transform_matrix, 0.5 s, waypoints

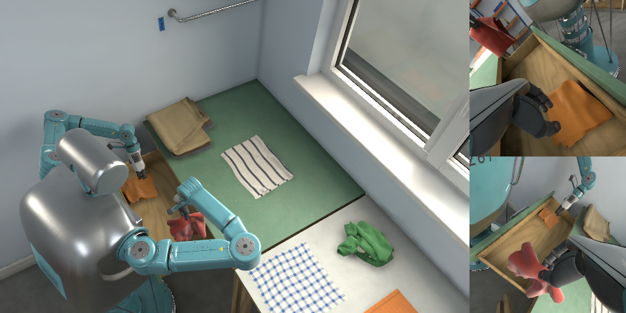R 330 -145 946, -10 -31 -95, 30 90 -32, 0, tips 15 39 124, 20 53 125, 4 54 125. L 400 269 768, 4 19 -98, 22 95 20, 31, tips 15 -24 124, 21 -69 125, 4 -70 125. Base. Camera -113 -735 2218, 48 40 -78, 67 -74 3
right matrix: -0.949 0.299 -0.101 0.330 0.315 0.898 -0.307 -0.145 -0.001 -0.323 -0.946 0.946; gripper: 0.000; thumb: 0.015 0.039 0.124; index: 0.020 0.053 0.125; middle: 0.004 0.054 0.125
left matrix: -0.974 0.221 0.045 0.400 0.225 0.955 0.194 0.269 0.000 0.199 -0.980 0.768; gripper: 0.031; thumb: 0.015 -0.024 0.124; index: 0.021 -0.069 0.125; middle: 0.004 -0.070 0.125
base: 0.000 0.000 0.000

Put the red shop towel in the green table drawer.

right matrix: -0.949 0.297 -0.108 0.322 0.316 0.892 -0.324 -0.125 0.001 -0.341 -0.940 0.818; thumb: 0.016 0.053 0.119; index: 0.020 0.045 0.122; middle: 0.004 0.050 0.123
left index: 0.021 -0.070 0.126; middle: 0.004 -0.071 0.125
